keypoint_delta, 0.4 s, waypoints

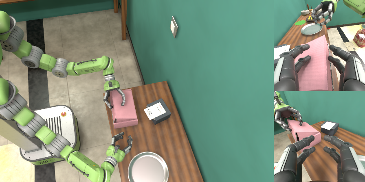R -3 1175 349, 41 34 84, 90 0 -44, 24, tips 18 -20 147, 18 20 146, -18 19 146, -18 -20 146. L -58 1187 548, 27 46 -84, -96 15 -22, 53, tips 18 34 147, 18 -35 146, -18 -32 146, -18 33 147. Base. Camera 2104, 4 88 48, 100 -5 0

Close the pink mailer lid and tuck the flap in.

R500500500496500502504500498i500500500 L506499502486493497487511497t500501500i500499500m500507499r500498500 B500500500
